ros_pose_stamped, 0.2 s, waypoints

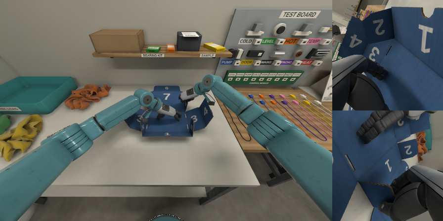R 725 -125 846, 53 -10 -84, 3 99 -10, 0, tips 16 43 122, 20 56 124, 4 56 124. L 602 -11 815, 32 -1 -95, 0 100 -1, 96, tips 15 9 123, 21 -104 125, 4 -104 125. Base. Head 0 44. Camera 181 1 1287, 72 0 -69, 0 -100 0
right_pose: {position: {x: 0.7251, y: -0.1253, z: 0.8464}, orientation: {x: 0.001, y: 0.960, z: -0.054, w: 0.274}}
right_gripper: {position: 0.0000}
right_thumb: {thumb_x: 0.0157, thumb_y: 0.0428, thumb_z: 0.1220}
right_index: {index_x: 0.0201, index_y: 0.0560, index_z: 0.1241}
right_middle: {middle_x: 0.0038, middle_y: 0.0556, middle_z: 0.1237}
left_pose: {position: {x: 0.6023, y: -0.0115, z: 0.8152}, orientation: {x: 0.000, y: 0.986, z: -0.006, w: 0.164}}
left_gripper: {position: 0.0960}
left_thumb: {thumb_x: 0.0152, thumb_y: 0.0094, thumb_z: 0.1225}
left_index: {index_x: 0.0211, index_y: -0.1045, index_z: 0.1245}
left_middle: {middle_x: 0.0040, middle_y: -0.1036, middle_z: 0.1250}
base: {forward: 0.0000, left: 0.0000, turn_left: 0.000}
head: {pan: 0.001, tilt: 0.768}

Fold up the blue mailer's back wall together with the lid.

right_pose: {position: {x: 0.7209, y: -0.1261, z: 0.8533}, orientation: {x: 0.003, y: 0.962, z: -0.046, w: 0.270}}
right_thumb: {thumb_x: 0.0172, thumb_y: 0.0605, thumb_z: 0.1139}
right_index: {index_x: 0.0198, index_y: 0.0419, index_z: 0.1181}
right_middle: {middle_x: 0.0041, middle_y: 0.0507, middle_z: 0.1216}
left_pose: {position: {x: 0.6008, y: -0.0073, z: 0.7945}, orientation: {x: 0.003, y: 0.987, z: 0.021, w: 0.157}}
left_gripper: {position: 0.0832}
left_thumb: {thumb_x: 0.0184, thumb_y: 0.0046, thumb_z: 0.1234}
left_index: {index_x: 0.0251, index_y: -0.0915, index_z: 0.1285}
left_middle: {middle_x: 0.0039, middle_y: -0.1033, middle_z: 0.1251}
base: {forward: 0.0000, left: 0.0001, turn_left: 0.000}
head: {pan: 0.002, tilt: 0.768}
